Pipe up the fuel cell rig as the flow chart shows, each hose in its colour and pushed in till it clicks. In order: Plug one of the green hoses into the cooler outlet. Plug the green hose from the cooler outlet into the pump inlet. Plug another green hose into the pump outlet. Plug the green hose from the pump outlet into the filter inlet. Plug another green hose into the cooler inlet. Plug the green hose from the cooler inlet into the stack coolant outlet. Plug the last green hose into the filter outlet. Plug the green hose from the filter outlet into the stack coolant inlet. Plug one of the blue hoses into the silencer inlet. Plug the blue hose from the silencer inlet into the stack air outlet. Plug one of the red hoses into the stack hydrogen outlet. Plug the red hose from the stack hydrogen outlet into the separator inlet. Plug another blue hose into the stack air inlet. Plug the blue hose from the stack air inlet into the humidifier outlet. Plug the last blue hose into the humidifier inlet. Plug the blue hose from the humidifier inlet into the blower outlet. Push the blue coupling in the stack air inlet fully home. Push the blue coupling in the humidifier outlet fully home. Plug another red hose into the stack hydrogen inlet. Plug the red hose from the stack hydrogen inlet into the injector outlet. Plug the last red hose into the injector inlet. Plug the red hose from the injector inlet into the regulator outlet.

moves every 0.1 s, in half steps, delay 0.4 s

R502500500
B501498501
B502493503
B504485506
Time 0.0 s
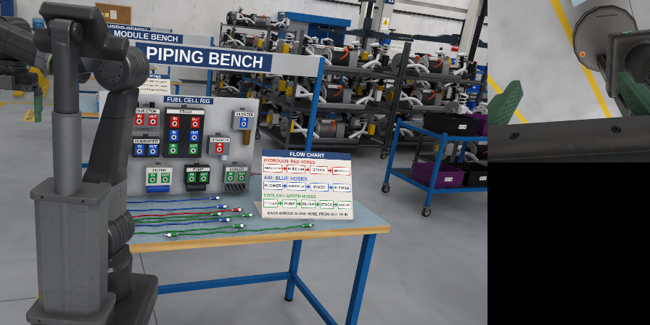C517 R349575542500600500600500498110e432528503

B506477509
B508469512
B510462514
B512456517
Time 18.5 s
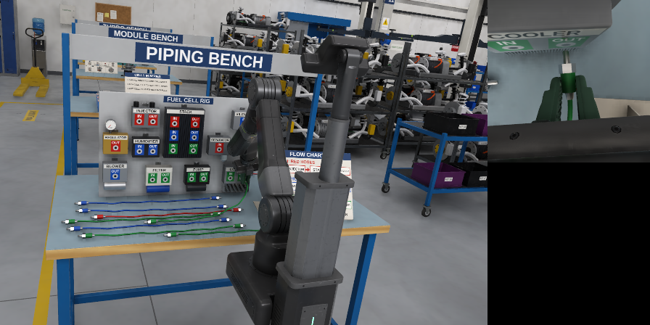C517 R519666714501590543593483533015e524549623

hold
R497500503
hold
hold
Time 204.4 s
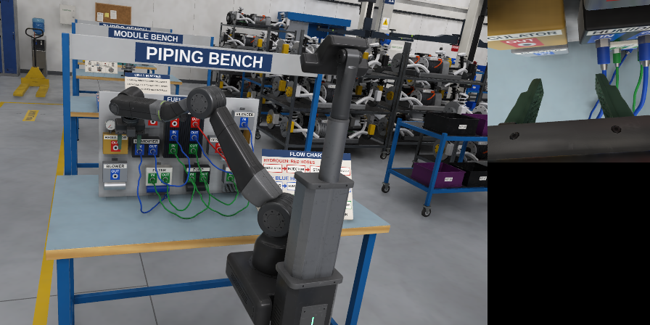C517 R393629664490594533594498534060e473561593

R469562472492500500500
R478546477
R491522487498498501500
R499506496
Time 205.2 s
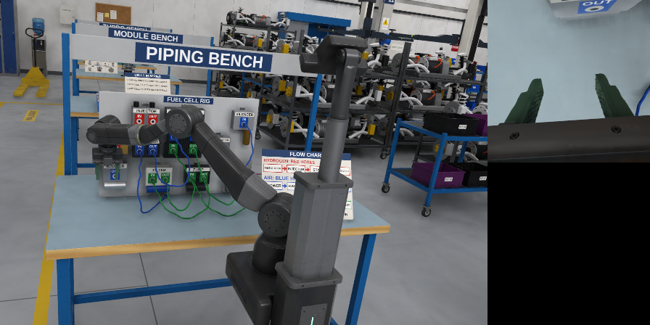C517 R379655652492597523594500534060e461575592

R543506444515522504500
R549510437517526505500
R552512436520526504500
R552512434520526504500
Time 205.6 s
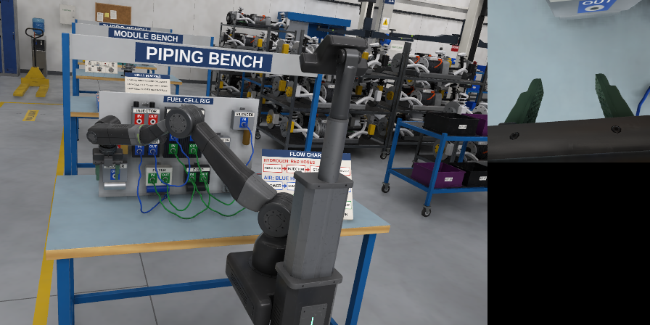C517 R381656650492596526595500530059e463571589

R551512433520528502500
R550512435520528502500
R548512441518526501500
R545510446515522498500
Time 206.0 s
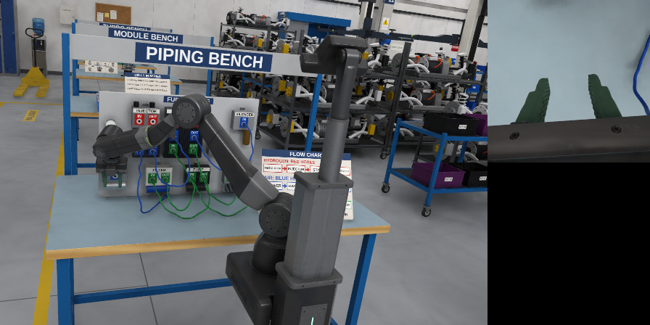C517 R391658637495592540599500513044e469561579

R536508456513518498500
R526504468509514498500
R515502484504508499500
hold
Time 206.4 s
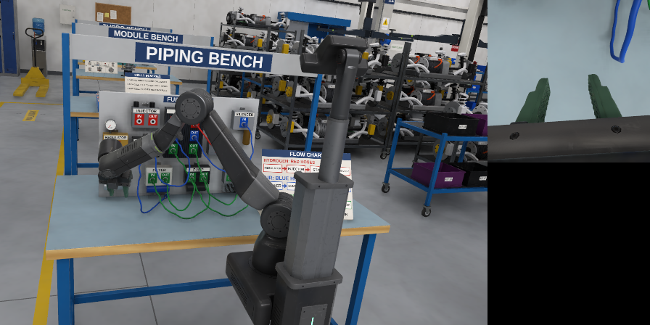C517 R401661624503585552600501493044e470558570

hold
R502498501
R502498501500502500490
R497496510502508501500
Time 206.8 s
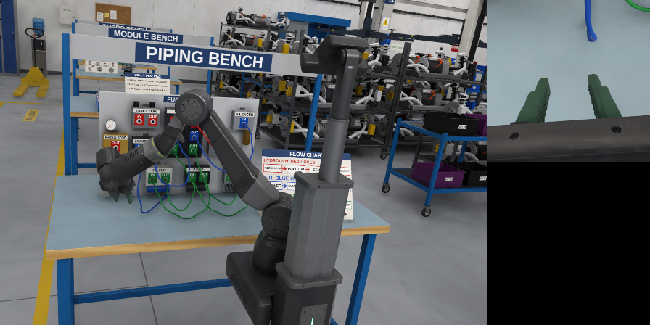C517 R406662618508582557599500485044e470558567

R488494519504518499500
R483492529507526498500
R478490533509530496500
R477488535509534496500
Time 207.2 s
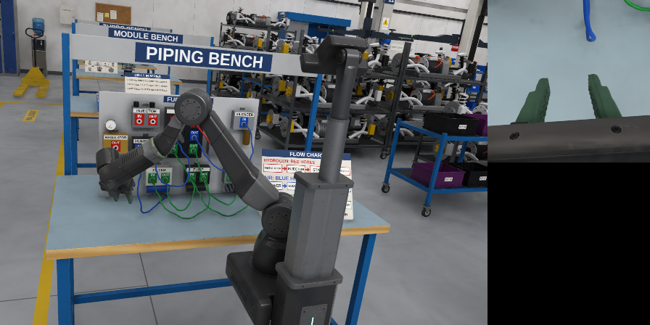C517 R405662619510582557599500483044e469558567

R479488538509534496500
R486490540509534496500
R494492542507534496500
R502492544507534496500
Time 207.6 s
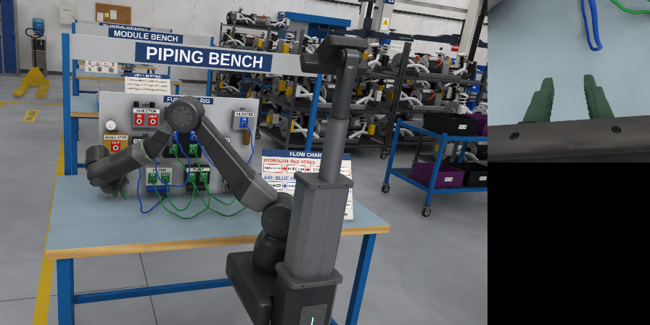C517 R400660626524578558592500462034e461567570

R506492545508534494500
R508492546508534494500
R511496547506532493500
R528508548506526495500
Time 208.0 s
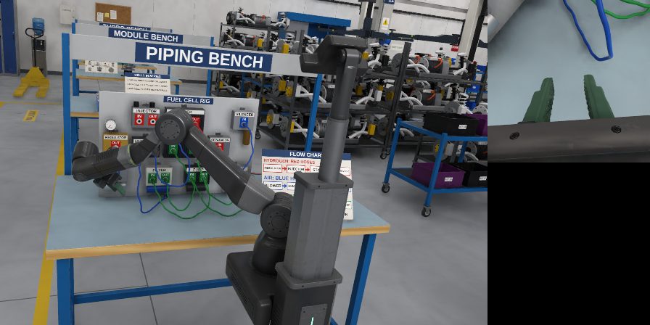C517 R398659635541574554580500440034e454579576

R540522547505520497500
R541522539502512499500
R530518527501508498500
R517508513
